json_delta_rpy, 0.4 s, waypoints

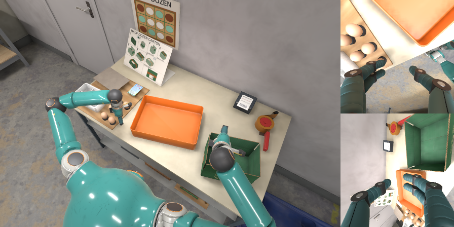R 425 -293 408, 72 8 -69, -69 -8 -72, 26, tips 0 -22 146, 12 21 147, -12 21 147. L 429 288 149, 0 16 -99, -65 -75 -12, 51, tips 0 35 146, 12 -33 147, -12 -34 147. Base. Camera 4 -267 1117, 51 25 -83, 44 -90 -1

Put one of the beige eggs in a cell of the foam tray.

{"right": {"position": {"x": 0.3, "y": 0.0, "z": -0.1}, "thumb": {"thumb_x": 0.0, "thumb_y": 0.0, "thumb_z": 0.1}, "index": {"index_x": 0.0, "index_y": 0.6, "index_z": 0.5}, "middle": {"middle_x": 0.0, "middle_y": -0.1, "middle_z": 0.0}}, "left": {"position": {"x": 0.2, "y": 0.1, "z": -0.2}, "thumb": {"thumb_x": 0.0, "thumb_y": 0.3, "thumb_z": 0.0}, "index": {"index_x": 0.0, "index_y": -0.3, "index_z": 0.5}, "middle": {"middle_x": 0.0, "middle_y": 0.6, "middle_z": 0.7}}, "base": {"forward": 10.1, "left": 54.2, "turn_left": -0.2}}
